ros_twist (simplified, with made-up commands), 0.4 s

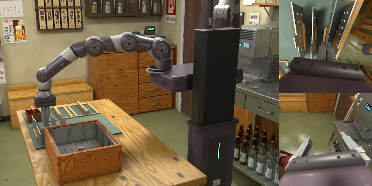R 372 -445 1181, 84 -22 -50, -11 -96 24, 94. L 209 737 910, 0 4 -100, 0 100 4, 6. Base. Camera -1310 957 1464, 87 -42 -28, -43 -90 0

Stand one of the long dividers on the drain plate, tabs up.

right_twist: {linear: {x: 0.000, y: -0.001, z: 0.000}, angular: {x: 0.00, y: 0.00, z: 0.00}}
right_gripper: {position: 0.094}
left_twist: {linear: {x: -0.066, y: -0.003, z: 0.218}, angular: {x: 0.14, y: -0.03, z: 0.00}}
left_gripper: {position: 0.000}
cmd_vel: {linear: {x: 0.000, y: 0.000}, angular: {z: 0.000}}
